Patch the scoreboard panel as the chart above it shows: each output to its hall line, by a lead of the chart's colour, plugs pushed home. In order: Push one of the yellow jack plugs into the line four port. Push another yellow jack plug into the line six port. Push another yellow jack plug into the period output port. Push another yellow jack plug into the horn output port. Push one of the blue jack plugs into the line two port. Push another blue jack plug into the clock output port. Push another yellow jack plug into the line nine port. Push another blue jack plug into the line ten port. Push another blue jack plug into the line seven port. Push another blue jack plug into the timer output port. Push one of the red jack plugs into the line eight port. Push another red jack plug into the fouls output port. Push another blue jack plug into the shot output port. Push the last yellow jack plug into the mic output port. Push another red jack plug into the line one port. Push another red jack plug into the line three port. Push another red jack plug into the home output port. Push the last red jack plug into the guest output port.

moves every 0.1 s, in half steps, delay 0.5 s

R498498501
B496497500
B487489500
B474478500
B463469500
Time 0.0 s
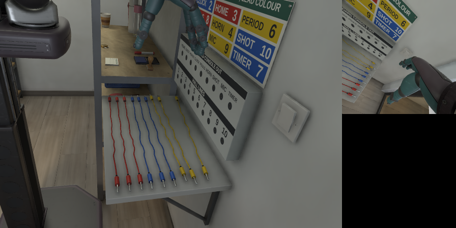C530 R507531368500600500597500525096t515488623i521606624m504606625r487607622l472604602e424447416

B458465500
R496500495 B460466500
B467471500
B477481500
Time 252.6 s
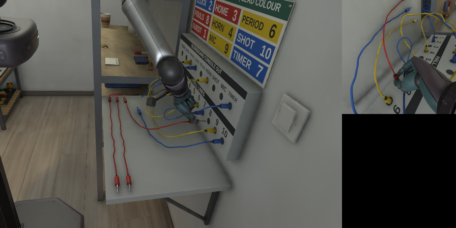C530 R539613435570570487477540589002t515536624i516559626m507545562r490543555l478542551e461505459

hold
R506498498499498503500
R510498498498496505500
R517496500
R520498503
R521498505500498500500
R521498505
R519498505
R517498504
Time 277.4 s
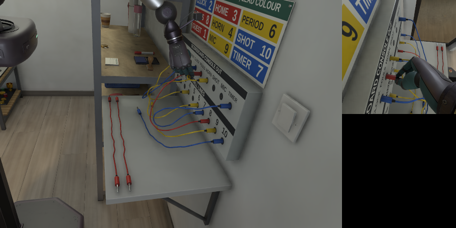C530 R535582471548575545511546412000t512540624i516556627m506544564r490541558l479540552e435479478

hold
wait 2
R513496506t505516494i504480492m500500501l500500501
R503496503t504504498i502492497m500500502r500499504
R486492497t504491500i500505499m500500506r500498508l501498505
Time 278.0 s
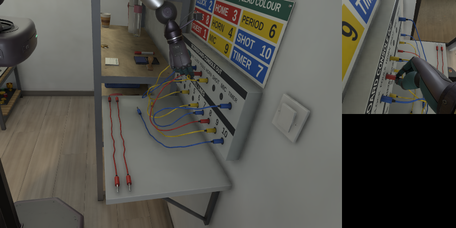C530 R535582471548575545511546412000t512541624i516556627m506545563r490542556l478542550e435479478

R470486488t503487500i499510499m500499506l501497508
R448478482501494497500t502486500i499510498m500499506
R429474478500488500500t500493500m500500504r500500502
R415476481501478502500i499502500m500500503r500500502
R411482487501470502500m500500502
R412494494501462502500m500500502
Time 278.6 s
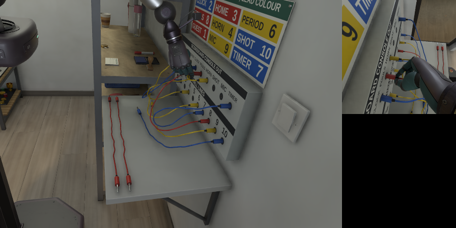C530 R534581471549574546512546412003t515534624i516561626m506545568r490540563l479539556e433477478

R413504502498456501500i500499500m500500502
R421516507498452501500
R428526509497450499500
R439534509499450498500
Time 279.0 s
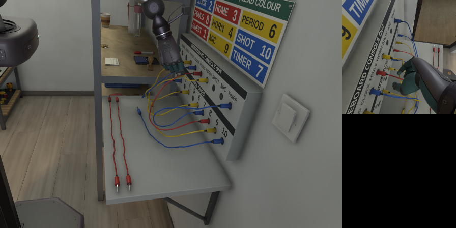C530 R521578469544574551521547414014t515527624i515567625m506544572r490540565l479539559e428466472

R446540510499450496500
R451542511499450496500
R453546512498450494500
R454550514499450492500
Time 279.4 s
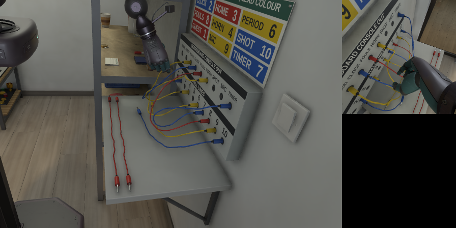C530 R507580470529575560543546422013t515527624i515567625m506544574r490540566l479539559e428457459

R453554516499450492500e557538448
R453556518500452489500
R454560520499452487500
R455564522499454486500
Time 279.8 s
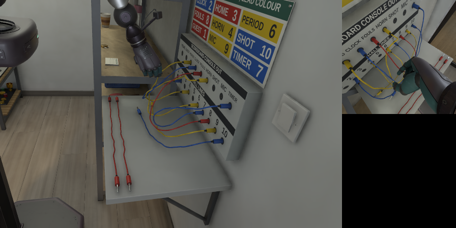C530 R498587473512575565564544437013t515527624i515567625m506544574r490540566l479539559e436458445

R457566523498454484500
R460570524500454483500
R463572525499454481500
R468576528499454481500
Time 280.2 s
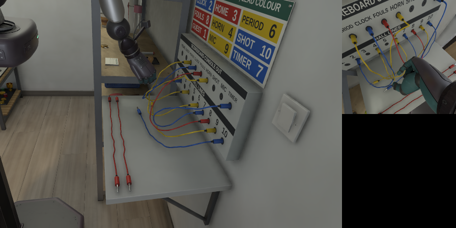C530 R490597476498576565582539458013t515527624i515567625m506544574r490540566l479539559e445464437

R470576529500456478500
R478580532500458478500e542594531
R487580533501458476500e537596533
R504580533501460476500e531598531
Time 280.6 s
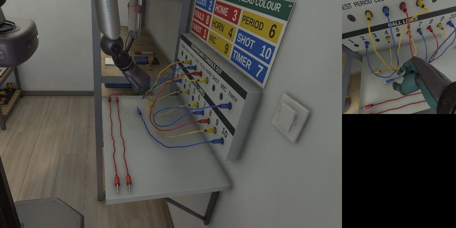C530 R482610481487577562595528485013t515527624i515567625m506544574r490540566l479539559e455476438

R519578533501462476500
R533572530502466478500
R540562525501472480500
R536546520500478485500
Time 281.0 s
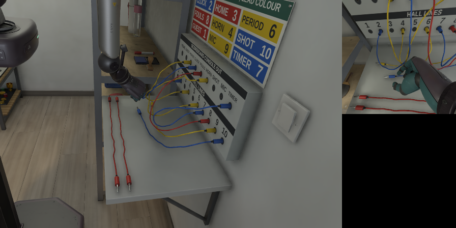C530 R479622485482579558598518506013t515527624i515567625m506544574r490540566l479539559e462491442

R527532513500486489500
R516516507
R507506502501496497500
R502500499
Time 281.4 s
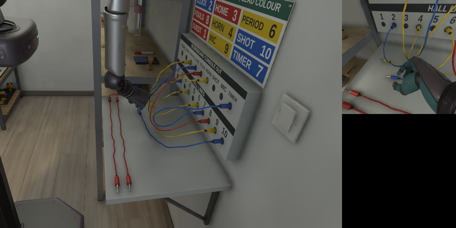C530 R483635491480581555596505527013t515527624i515567625m506544574r490540566l479539559e466506445

hold
hold
R496512506
R494524511
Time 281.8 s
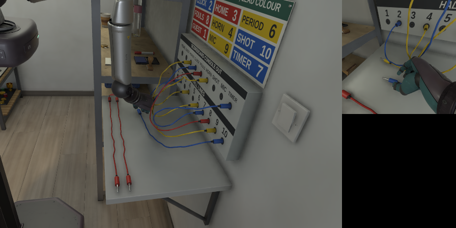C530 R487639493480582554594501533013t515527624i515567625m506544574r490540566l479539559e467511445

R491536514
R492536514
R495532509500502500500
R498522505
R498514501
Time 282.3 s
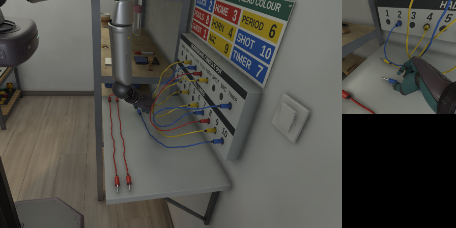C530 R487640493480582554594500534013t515527624i515567625m506544574r490540566l479539559e467513446

hold
hold
Rt500504499i501496499
Rt500510498i501490498m500500497r500501498l500501498
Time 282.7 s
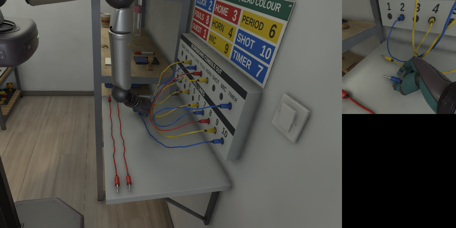C530 R486646496480582554594500534013t515527624i515567625m506544574r490540566l479539559e467519447

Rt501516496i502484496r500500497l501500497
Rt500514496i502487496m500500497r500500497l501501497
Rt498493502i499508502m500500502r500500502l500500502
Rt499502500i500498500m500500502r500500502l500500502
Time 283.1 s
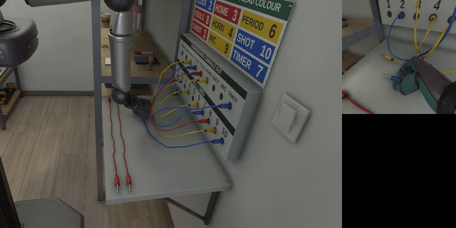C530 R486647496481582554594500533012t516527624i515566625m506544574r490540566l479539559e467520447

Rt500510497i501489497m500500499r500501499l500500499
R497502499t501520493i503479492m500500497r500500497
Rt501524491i504477490m500500497r500500497
Rt501520493i503481492m500500497r500500497l501501498
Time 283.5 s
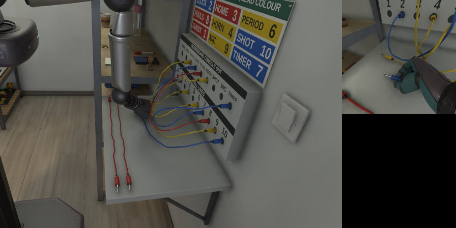C530 R486648496481582554594500533003t516534623i516560624m507544572r490540563l479539557e467520447

Rt501523491i504478490m500500497l501501498
Rt502527489i505475488m500500497r500500497l501501498
Rt503530486i506472485m500500497r500501497l500500498
Rm500500497l500500498
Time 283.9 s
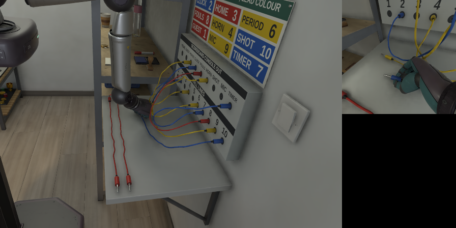C530 R486648496481582554594500533002t516534623i516558624m507544570r490541562l479539556e467520447

Ri506471485m500500497r500501498l500500498
Rm500500497r500501498l500501498
hold
hold
R494486496
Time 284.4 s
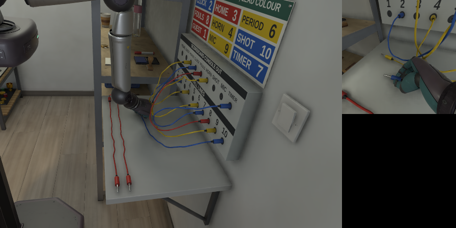C530 R486648496481582554594500533001t516535623i516558624m507544566r490541558l479540553e467520447

R487470494498502501500
R474448489498506501500t502527488i505473487m500501500r499501499
R460432481497510503500t501520493i503481492m500501499l500501499
R442418467494518507500t500513496i502487496e481408512
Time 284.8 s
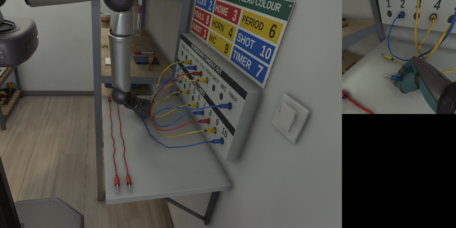C530 R486647496481582554594500533001t517535623i516558624m507544563r490542556l478541551e467520447

R432412453491526510500t501515495i503484494e473398513
R433410438492534512500t502519493i504481492e470394505
R446412427492538514500t502523491i504477490l500500501e469398491
R471416415495542515500t503526489i504474488m500500501
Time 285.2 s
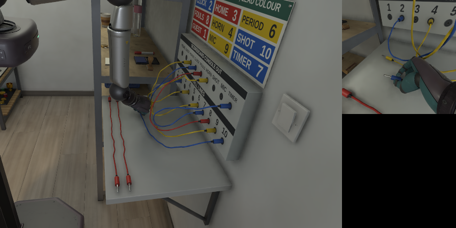C530 R483641495482582554595501530001t516535623i516558625m507545563r490543556l478542551e466513448

R496422407498544516500t504528488i502472486
R522430401500546517500t506531486i504469484
R539436401503546518500
R549440406507546517500t505524490i504476489m500500499
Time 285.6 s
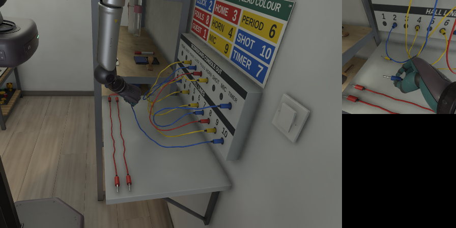C530 R473626486486584552599509513001t514535623i519558625m507545562r489543555l478542550e462495449

R555442410508546516500t504516494i502484493l501500499
R558444417510546515500t504514496i502486495
R562444422510546515500l501500500
R564446428512544515500t503515495
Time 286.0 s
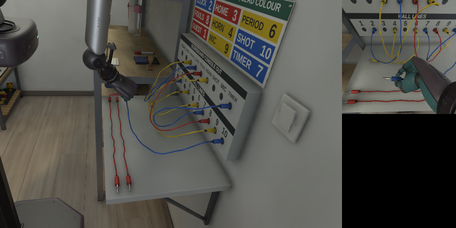C530 R475614470492583555597518487000t512536624i517557625m507545563r489543555l477542551e457481439

R564446432512544515500
R565446436514544514500
R565448442514546514500
R566450444516546513500
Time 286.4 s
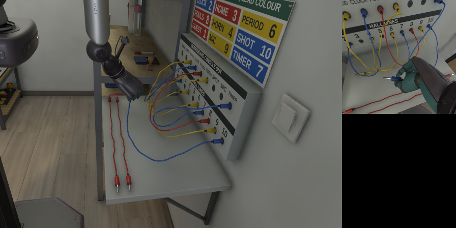C530 R486603455501579561587529460002t513534624i516557625m507545562r489543555l478542550e452470425

R566450449515546511500
R568452454515544511500
R570456460515544511500
R577462472515542511500t501515495i503485494m500500501
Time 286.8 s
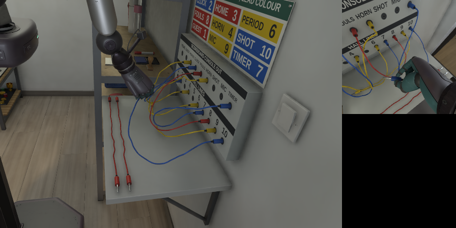C530 R496595445510575565573539444002t513535624i516558625m507545562r489543555l478542550e445464415

R584470484515540511500
R592478499514538509500
R596484510514536508500
R592488516514534508500t503516494i501484493
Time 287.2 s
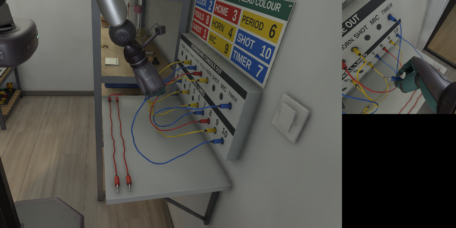C530 R508587437523570567554549431002t513535624i516558625m507545562r489543555l478542550e441460410

R581492516511528506500t503514495i501486494
R563494512509522505500t504514495e527526530
R544494509505514502500t504515495
R523496504503508501500
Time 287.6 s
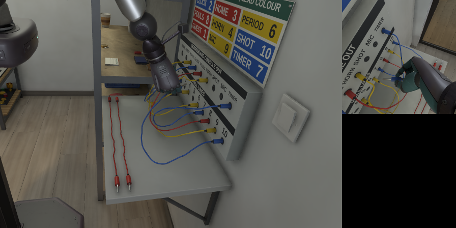C530 R524583436534566567534558426001t511535624i517557625m507545563r489543555l478542550e444462415

hold
R499498498500502500500
hold
hold
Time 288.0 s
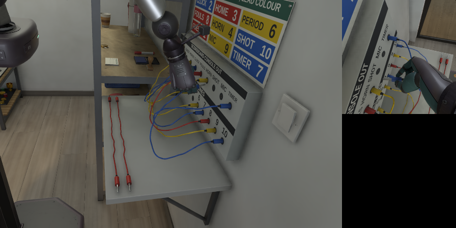C530 R537582438541563565521563425001t511535624i516557625m507545563r489543555l478542550e449467421

hold
hold
R499500498501500502500
R500502496499498503500
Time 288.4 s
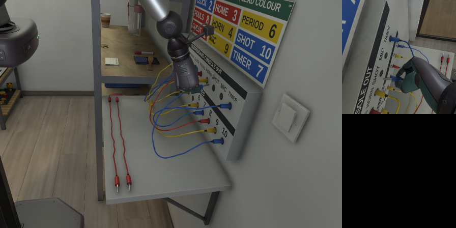C530 R538582438542563565520563425001t511535624i516557625m507545563r489543555l478542550e449467422

R502502493500498504500
R500502494
hold
hold
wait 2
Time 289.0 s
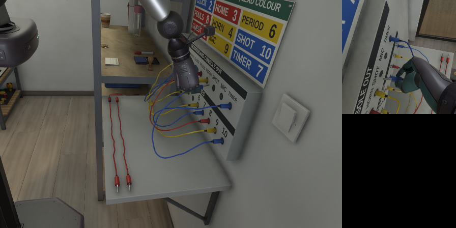C530 R538582438541564565519563425001t511535624i516557625m507545563r489543555l478542550e449467421

hold
hold
R498500501
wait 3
R498496501498506505500
R501496502497516508500
R501494504496524512500
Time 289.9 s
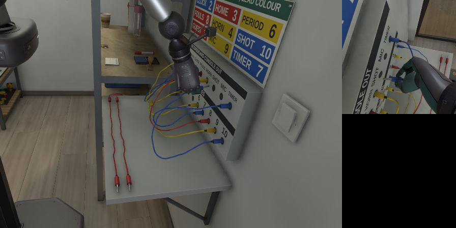C530 R538583438540564565519564425001t511535624i516557625m507545563r489543555l478542550e450468421

R502494506497528514500
R502494506497526514500
R503494503496520512500
hold
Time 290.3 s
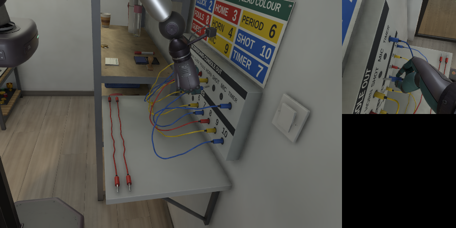C530 R539583438541566563515563424001t511535624i516557625m507545563r489543555l478542550e450468424

R500498500499506503500
hold
hold
hold
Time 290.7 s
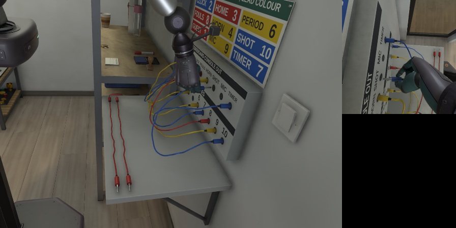C530 R539582439544570556499563422001t511535624i516557625m507545563r489543555l478542550e450468433

R504498499500502500500
R511498500500504500500
R513498501
R514498503
hold
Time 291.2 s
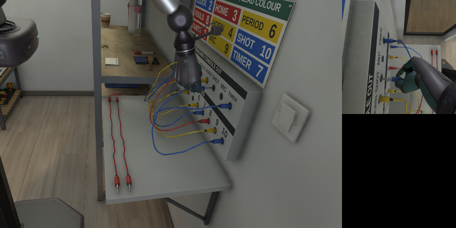C530 R540582439545571554496562422001t511535624i516557625m507545563r489543555l478542550e450469435

hold
hold
hold
R504498500
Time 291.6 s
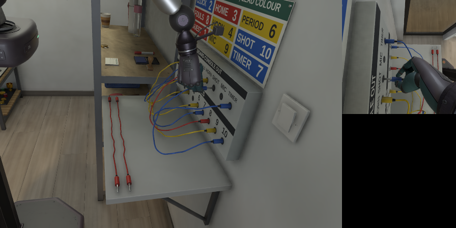C530 R542582439546571553494562422001t511535624i516557625m507545563r489543555l478542550e451470436

R510498503
R517498504
R517498504
R517498506500500500500t506518494i503484494
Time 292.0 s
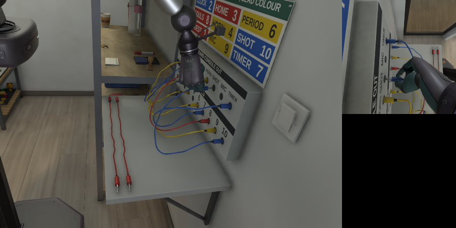C530 R542582439546571553494562422001t511535624i516557625m507545563r489543555l478542550e451471436

R516500507t507519493i503484493l500499500
Rt505515495i502486494r500500501l500499501
Rt505506498i501491496m499500502
Rt505503500i501495498m499499503r500499503l501499502
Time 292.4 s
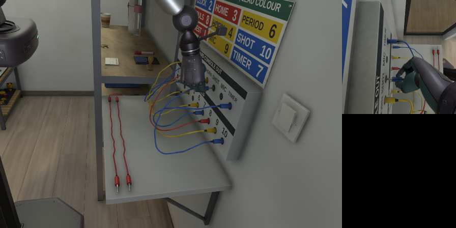C530 R545581439546571553494562422000t510538622i516555624m507545563r489543555l478542550e452472436

Rt505499501i500499500m500499504r500499503l501499503
Rm500499504r500499504l501499504
Rm500500504
Rt502501500i500497499r500499502
